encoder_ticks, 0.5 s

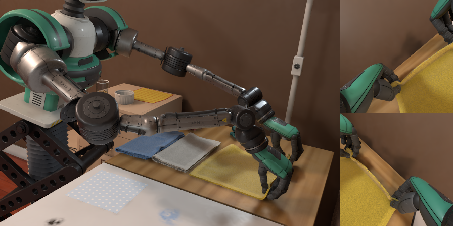R joints 74 22 -52 59 43 -61 29, 731 -151 205, -3 12 -99, 100 1 -3, 0, tips 15 35 126, 19 52 126, 4 48 126, -13 47 122, -28 49 109. L joints 85 14 -82 48 52 -33 28, 777 46 206, 25 -8 -97, -92 31 -26, 0, tips 15 -42 123, 20 -58 125, 4 -55 123, -13 -53 122, -28 -55 109. Torso joints 167. Base. Camera 676 -990 670, -24 91 -33, 96 28 7
2887,2300,1455,2715,2542,1352,2379,0,15,35,126,19,52,126,4,48,126,-13,47,122,-28,49,109,3020,2206,1121,2589,2641,1676,2370,0,15,-42,123,20,-58,125,4,-55,123,-13,-53,122,-28,-55,109,167,0,0,2048

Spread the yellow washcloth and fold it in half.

2888,2294,1452,2702,2538,1360,2376,0,17,61,115,20,37,120,5,41,122,-13,47,122,-28,50,109,3016,2199,1120,2578,2631,1686,2376,0,17,-58,116,20,-47,121,4,-52,122,-13,-53,122,-28,-55,109,167,0,0,2048
